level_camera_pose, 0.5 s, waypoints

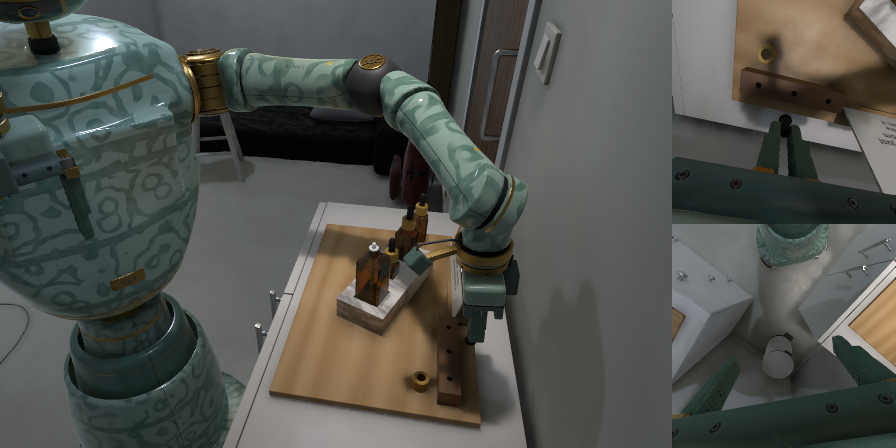R -314 286 378, 0 100 0, 76 0 66, 110. L 198 497 470, 10 99 -2, 17 0 98, 10. Base. Camera 600, 0 56 83, 100 0 0
R422572344500600500576500566110 L550624367510599498517500598010 B500500500

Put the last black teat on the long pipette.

L527601389510600498517500598000
